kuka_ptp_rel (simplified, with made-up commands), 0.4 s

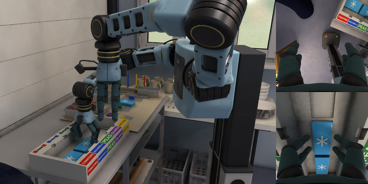R joints 78 31 -98 89 -101 76 79, 488 -117 56, 0 -1 -100, -94 33 0, 59, tips 19 -38 131, 19 38 131, -19 38 131, -19 -38 131. L joints -11 131 33 127 -48 79 -41, 347 222 338, 0 0 -100, 0 -100 0, 112, tips 19 66 131, 19 -66 131, -19 -66 131, -19 66 131. Torso joints 787. Base. Camera 279 931 619, -2 -95 -32, -100 1 1

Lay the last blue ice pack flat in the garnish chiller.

R: PTP_REL {A1 3.37, A2 17.40, A3 0.95, A4 12.59, A5 2.03, A6 2.23, A7 -18.34}
R: GRIP(62.3)
L: PTP_REL {A1 -0.04, A2 -0.01, A3 -0.02, A4 -0.06, A5 -0.02, A6 0.01, A7 -0.06}
